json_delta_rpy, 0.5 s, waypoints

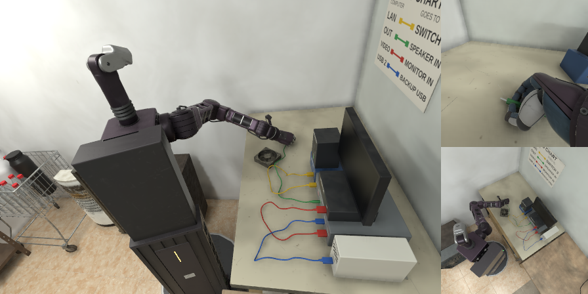R 225 -629 878, 45 -33 -83, -58 -81 0, 1, tips 15 27 90, 16 45 91, 5 36 59, -8 34 53, -18 33 48. Base. Camera -642 -239 1632, 79 -4 -62, -19 -97 -18

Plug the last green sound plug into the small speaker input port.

{"arm": {"position": {"x": 0.0, "y": 0.0, "z": 22.0}, "grip": 0.00, "thumb": {"thumb_x": 0.8, "thumb_y": 8.7, "thumb_z": -3.5}, "index": {"index_x": 1.9, "index_y": -7.2, "index_z": -3.2}, "middle": {"middle_x": 0.1, "middle_y": 0.1, "middle_z": -5.3}, "ring": {"ring_x": 0.1, "ring_y": -0.1, "ring_z": -3.0}, "little": {"little_x": 0.4, "little_y": 0.0, "little_z": -2.6}}, "base": {"forward": -0.1, "left": -0.2, "turn_left": 0.0}}
